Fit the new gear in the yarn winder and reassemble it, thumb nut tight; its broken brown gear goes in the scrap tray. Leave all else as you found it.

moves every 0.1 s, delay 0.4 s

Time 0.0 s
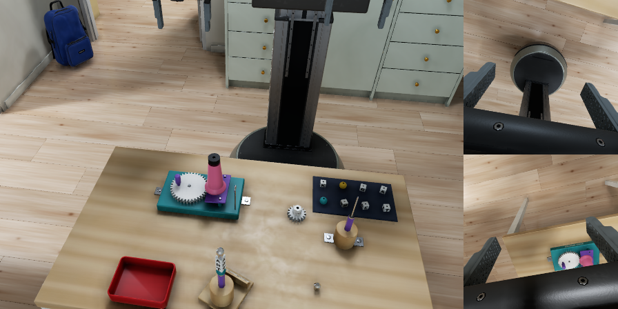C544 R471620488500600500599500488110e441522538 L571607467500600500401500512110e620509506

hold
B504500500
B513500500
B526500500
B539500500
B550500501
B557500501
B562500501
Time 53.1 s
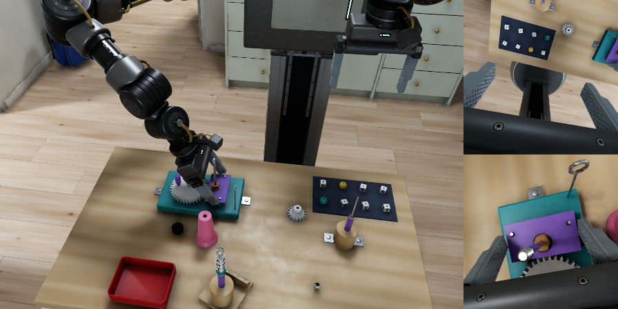C544 R494684410550587493486500401089e417592449 L564608405500600500401500512110e612509444

R500462500
R501454500
R501451500e498468507
R501453500
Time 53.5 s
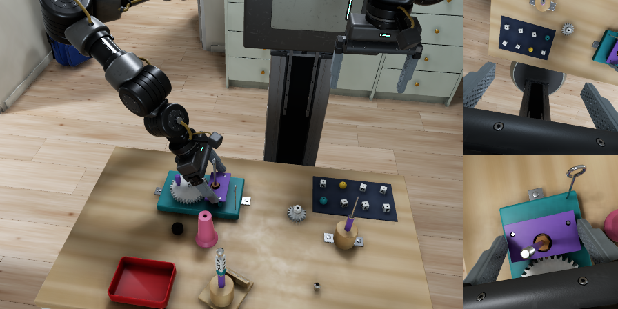C544 R494679410550587493486500401089e416589449 L564608405500600500401500512110e612509444

R504462501
R509473503
R516490504500500501500
R525504506
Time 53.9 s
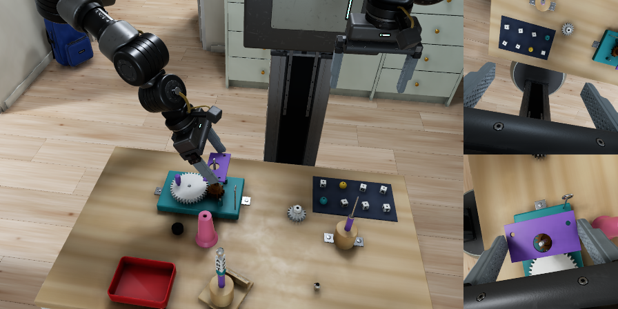C544 R494660410550587493486500401089e415578453 L564608405500600500401500512110e612510444

R535518508501500502500
R542525510501500502500
R546530511500500502500e536514462
R546532512500500502500
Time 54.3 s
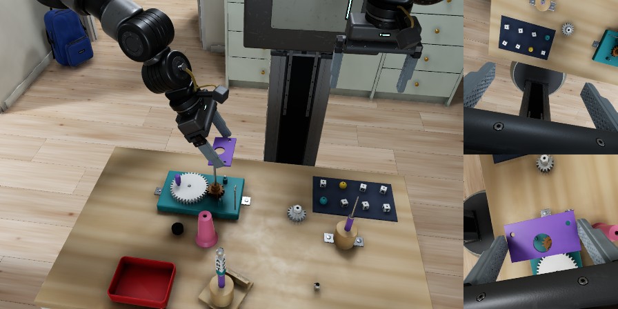C544 R500655412549587493486500401089e417574450 L564607405500600500401500512110e612510444

R543535511500500502500
R538539510500500502500
R529545508
R520547506500500501500
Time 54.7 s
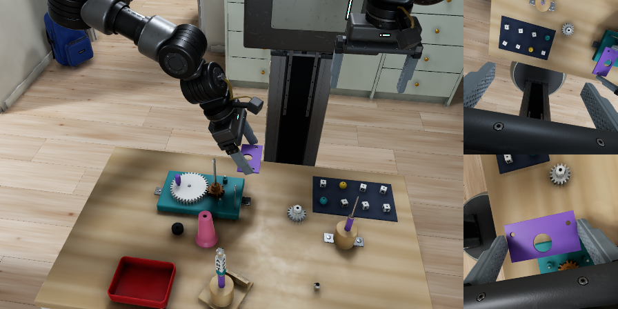C544 R518666416546589494486500401089e431580436 L564608405500600500401500512110e612509444

R511541503
R505532501
R501519500e503514500
R500510500e503504499
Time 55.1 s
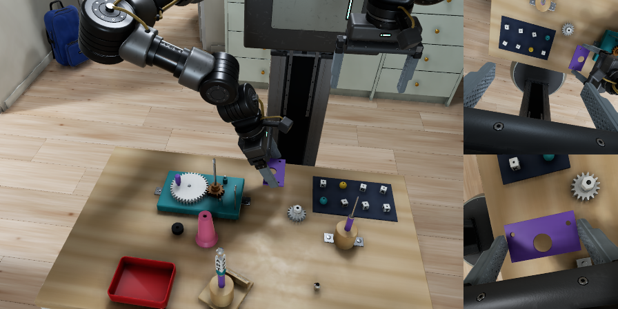C544 R530684420544590494486500401089e444594426 L564608405500600500401500512110e612509444

Re501502500
hold
hold
hold
